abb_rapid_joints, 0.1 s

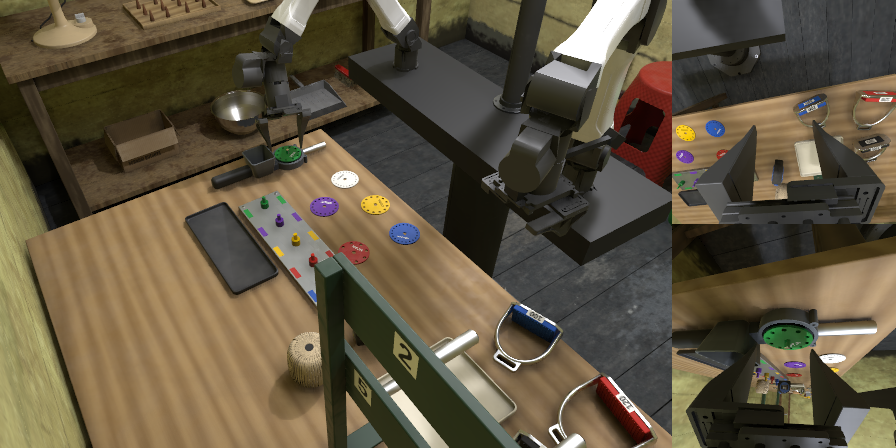R joints 5 35 102 30 56 -67, 476 -204 44, 15 57 -81, -97 25 -1, 71. L joints -22 7 98 77 90 -25, 289 414 210, -4 -1 -100, 5 100 -2, 75. Camera 901 828 823, -35 -64 -68, -87 50 -3
T_ROB_R: MoveAbsJ [4.6,35.0,101.8,29.5,56.0,-67.0], vmax, fine, tool0;
T_ROB_R: g_MoveTo 71.0;
T_ROB_L: MoveAbsJ [-22.2,7.5,98.4,76.7,90.2,-24.9], vmax, fine, tool0;
T_ROB_L: g_MoveTo 75.0;

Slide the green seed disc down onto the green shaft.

T_ROB_R: MoveAbsJ [4.6,35.4,102.7,28.3,56.0,-67.0], vmax, fine, tool0;
